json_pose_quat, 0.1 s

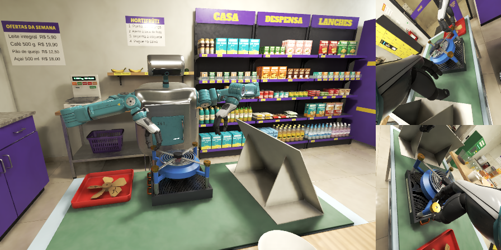R 426 -101 946, 0 0 -100, 73 68 0, 22, tips 8 28 124, 26 63 125, 6 66 125. L 420 236 995, 1 0 -100, -57 82 0, 42, tips 16 -18 125, 24 -76 126, 6 -75 125. Base. Camera 1263 -117 1291, -94 20 -28, 21 98 -1
{"right": {"position": [0.426, -0.101, 0.946], "rotation": [0.000, -0.401, -0.916, 0.001], "gripper": 0.022, "thumb": [0.008, 0.028, 0.124], "index": [0.026, 0.063, 0.125], "middle": [0.006, 0.066, 0.125]}, "left": {"position": [0.420, 0.236, 0.995], "rotation": [0.003, -0.299, 0.954, 0.000], "gripper": 0.042, "thumb": [0.016, -0.018, 0.125], "index": [0.024, -0.076, 0.126], "middle": [0.006, -0.075, 0.125]}, "base": [0.000, 0.000, 0.000]}

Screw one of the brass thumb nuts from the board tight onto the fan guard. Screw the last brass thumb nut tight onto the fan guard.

{"right": {"position": [0.426, -0.102, 0.954], "rotation": [0.000, -0.400, -0.917, 0.002], "gripper": 0.027, "thumb": [0.009, 0.025, 0.124], "index": [0.026, 0.066, 0.125], "middle": [0.006, 0.071, 0.125]}, "left": {"thumb": [0.016, -0.018, 0.124], "index": [0.024, -0.075, 0.126]}}
